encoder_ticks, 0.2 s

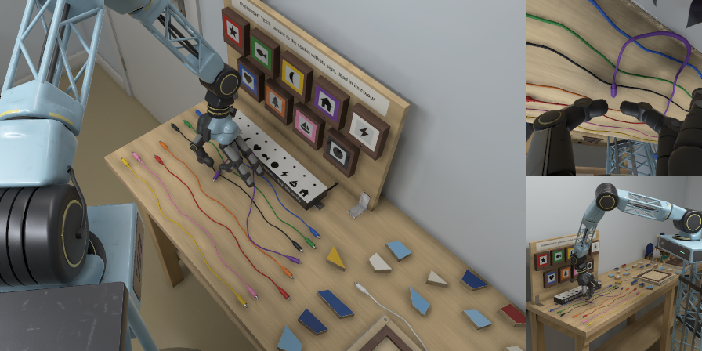R joints 3 72 -28 97 -136 -43 -115, 572 -239 45, -28 12 -95, -53 -85 5, 18, tips 0 -22 158, 30 125 157, 0 19 160, -30 124 157. Torso joints 821. Base. Camera -302 -284 1156, 60 -6 -80, -10 -99 0
2086,2864,1731,3149,502,1564,742,18,0,-22,158,30,125,157,0,19,160,-30,124,157,821,0,0,2048

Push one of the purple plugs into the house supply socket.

2092,2879,1755,3163,530,1640,710,17,0,-22,158,30,125,157,0,19,160,-30,124,157,821,0,0,2048
